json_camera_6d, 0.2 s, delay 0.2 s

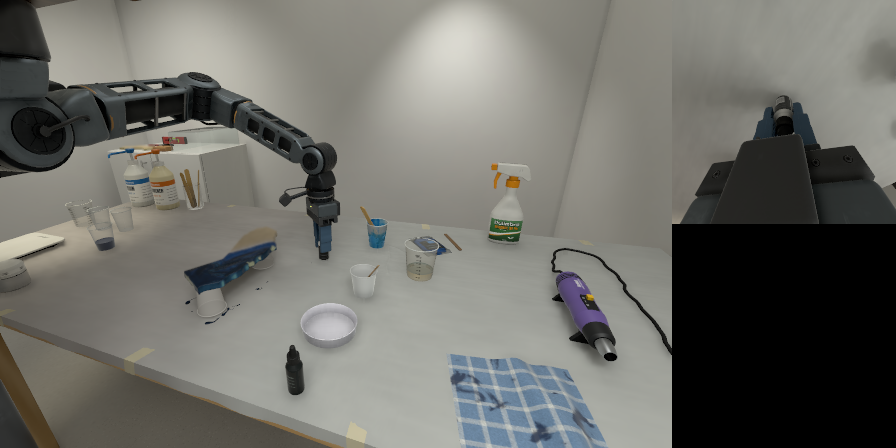R -34 54 827, 3 93 36, 40 31 -86, 26. Camera 397, -3 -93 -37
{"arm": {"position": [-0.034, 0.054, 0.827], "rotation": [0.917, -0.171, 0.361, 0.397, 0.315, -0.862], "gripper": 0.026}}

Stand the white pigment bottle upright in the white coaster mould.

{"arm": {"position": [-0.032, 0.036, 0.776], "rotation": [0.914, -0.173, 0.368, 0.405, 0.313, -0.859], "gripper": 0.000}}
